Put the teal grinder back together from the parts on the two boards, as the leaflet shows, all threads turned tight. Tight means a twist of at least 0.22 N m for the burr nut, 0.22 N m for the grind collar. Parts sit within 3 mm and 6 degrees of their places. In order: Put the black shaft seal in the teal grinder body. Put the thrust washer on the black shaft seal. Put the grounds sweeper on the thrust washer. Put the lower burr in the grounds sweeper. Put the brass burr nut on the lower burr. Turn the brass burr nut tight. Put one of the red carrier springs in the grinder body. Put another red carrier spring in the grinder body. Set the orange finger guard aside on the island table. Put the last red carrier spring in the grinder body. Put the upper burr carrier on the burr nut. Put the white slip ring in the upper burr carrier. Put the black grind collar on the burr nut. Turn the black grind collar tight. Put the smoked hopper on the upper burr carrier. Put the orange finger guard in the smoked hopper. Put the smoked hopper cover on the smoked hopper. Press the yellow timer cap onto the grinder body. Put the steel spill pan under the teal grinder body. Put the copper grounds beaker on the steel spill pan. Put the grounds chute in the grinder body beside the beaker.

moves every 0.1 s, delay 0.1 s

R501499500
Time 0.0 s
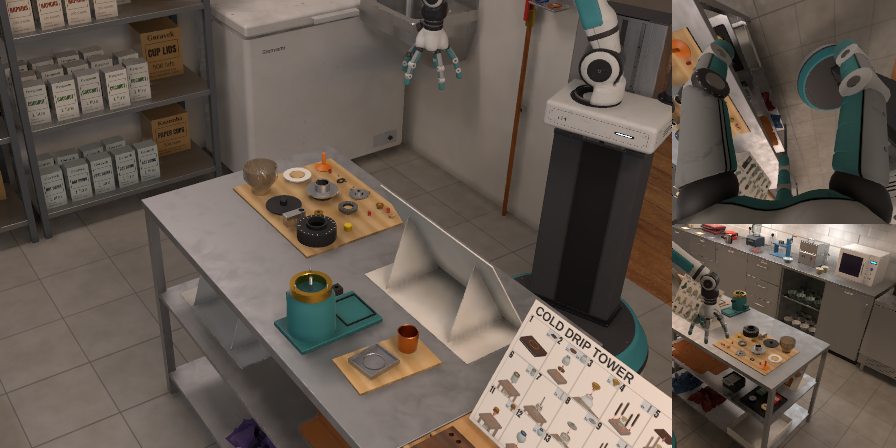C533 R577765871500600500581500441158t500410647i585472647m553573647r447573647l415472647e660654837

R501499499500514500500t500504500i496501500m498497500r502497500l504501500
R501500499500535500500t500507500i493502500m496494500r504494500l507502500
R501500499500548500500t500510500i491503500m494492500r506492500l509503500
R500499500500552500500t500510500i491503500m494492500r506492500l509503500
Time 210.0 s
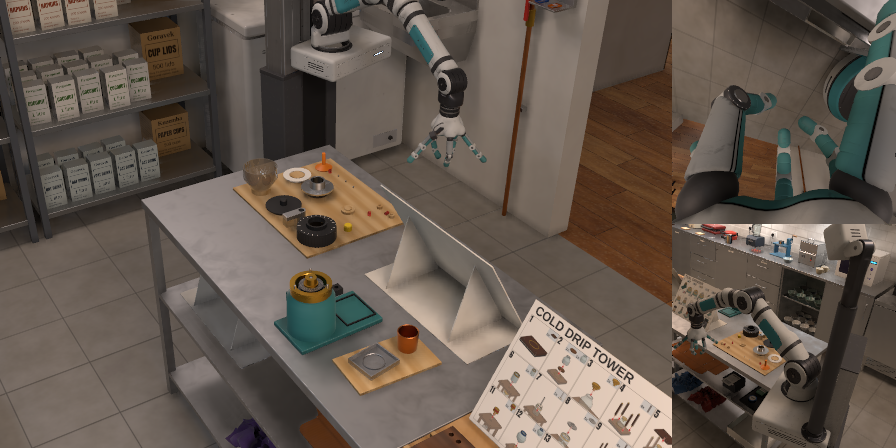C533 R587817829499600500498500600040t500472647i613463629m516522647r483523646l389464631e541709907

B545536420
B545536420
B544535421
B542535423
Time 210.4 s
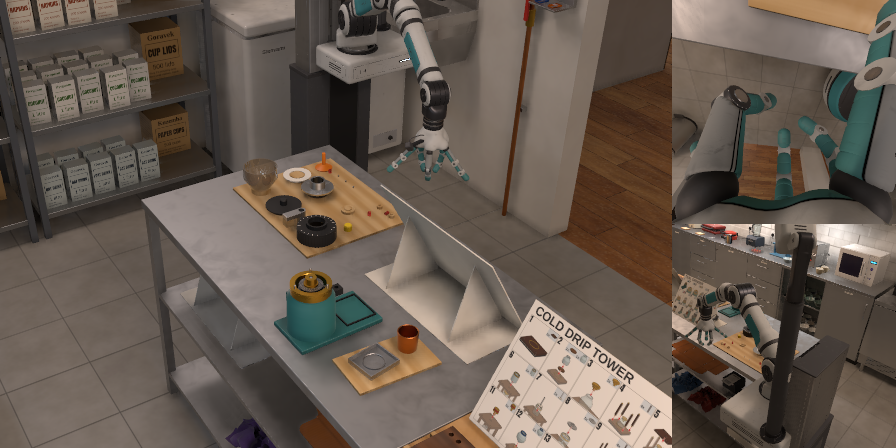C533 R572817807499600500522500598040t500472647i613463629m516522647r483523646l389464631e546708895

B541533427
B538531432
B534529438
B530526444
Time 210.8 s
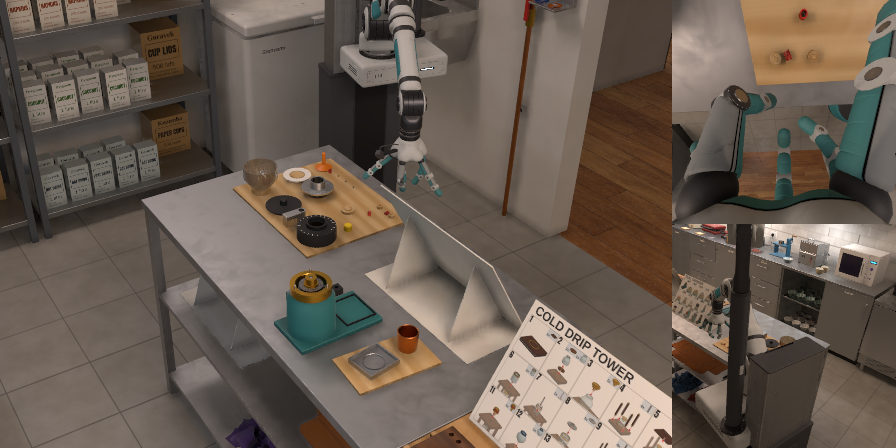C533 R554817791500600501543500590040t500472647i613463629m516522647r483523646l389464631e548708882

B526522452
B521518461
B516514469
B511510479
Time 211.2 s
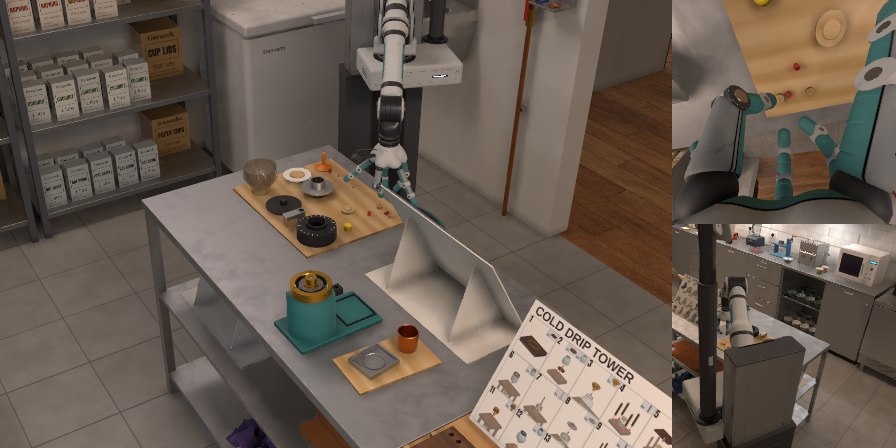C533 R540817783500600501556500583040t500472647i613463629m516522647r483523646l389464631e548708874

B506506489
hold
hold
hold
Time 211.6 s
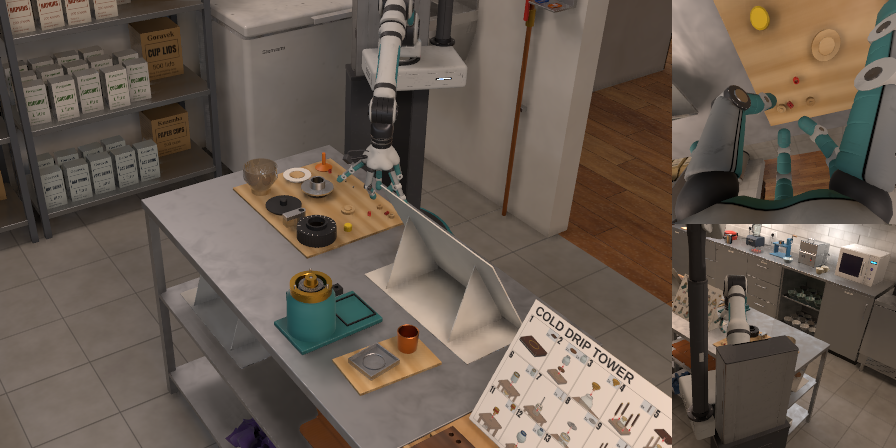C533 R536817782500600501559500580040t500472647i613463629m516522647r483523646l389464631e548708872

hold
hold
hold
hold
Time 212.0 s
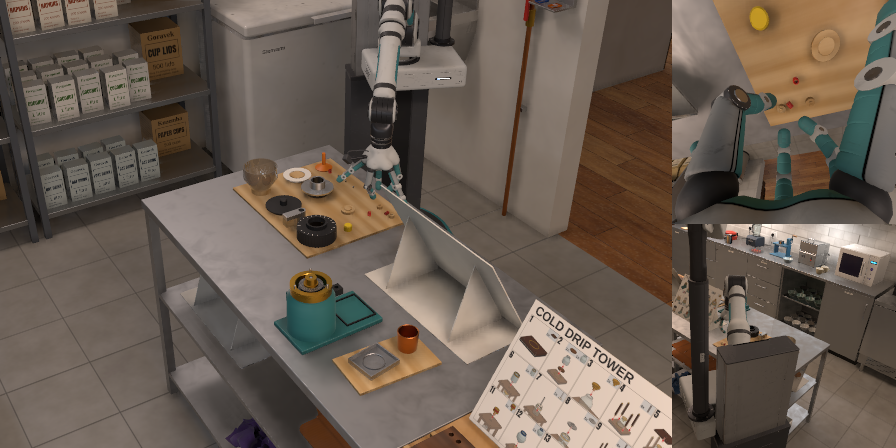C533 R536817782500600501559500580040t500472647i613463629m516522647r483523646l389464631e548708872

R503505504t500502500m499499500r501499500
R507512507t500505500m497496500r502496500
R512519510t500505500
R515523512499501500500t500505500m497496500r503496500
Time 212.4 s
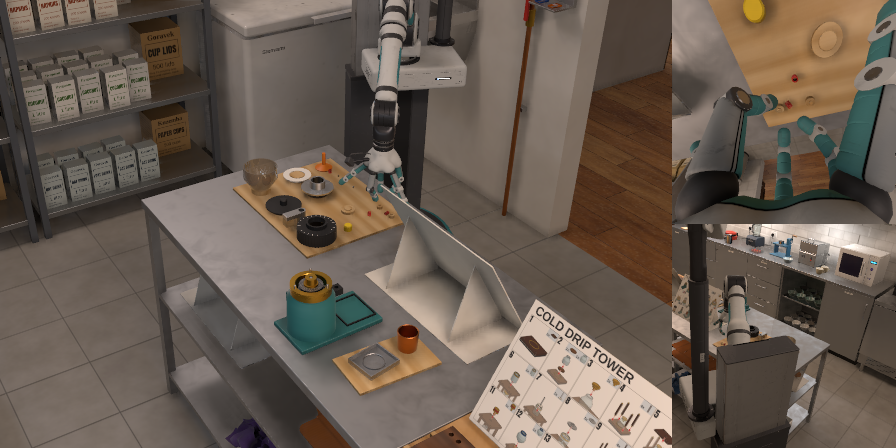C533 R538820783500600501559500580035t500475647i613463629m515520647r485521646l389464631e548708872

R512519511t500501500m499499500r501500500l498500498
R507512507t500504498i498501501m498497498r502498498l499500499
R503505504t500501500i500500499m499499500r501499500l498500498
Rt500501500i501500500m499499500r500499500
